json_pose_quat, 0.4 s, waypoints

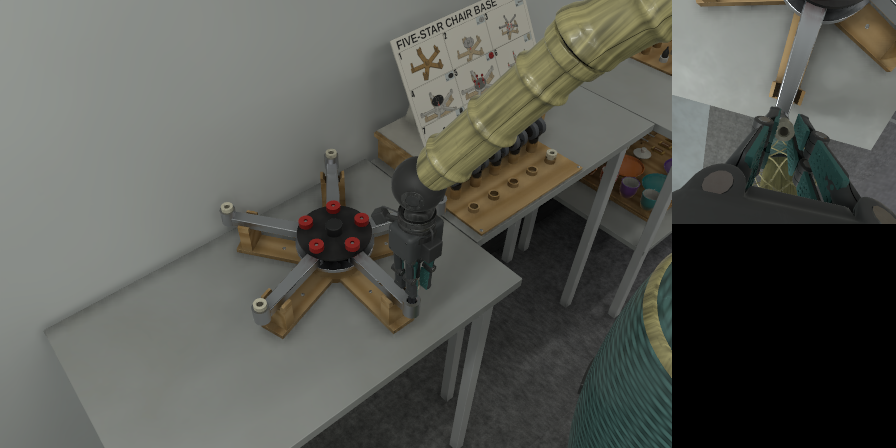R 528 -30 147, 0 0 -100, -30 -95 0, 21. Camera 192 629 1033, 43 -56 -71, -82 -57 -4
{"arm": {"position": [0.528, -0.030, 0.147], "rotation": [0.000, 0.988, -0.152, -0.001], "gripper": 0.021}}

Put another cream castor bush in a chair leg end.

{"arm": {"position": [0.526, -0.024, 0.145], "rotation": [-0.001, 0.988, -0.152, 0.000], "gripper": 0.013}}
